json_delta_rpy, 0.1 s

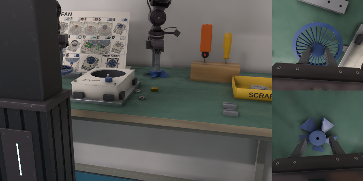R 566 -174 41, 0 0 -100, -94 -34 0, 62. L 324 177 78, 0 0 -100, 18 -98 0, 37. Base. Camera -676 -403 337, 92 24 -31, 25 -97 0

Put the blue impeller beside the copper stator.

{"right": {"position": {"x": -0.2, "y": 0.0, "z": -4.5}}, "left": {"grip": 0.25}}
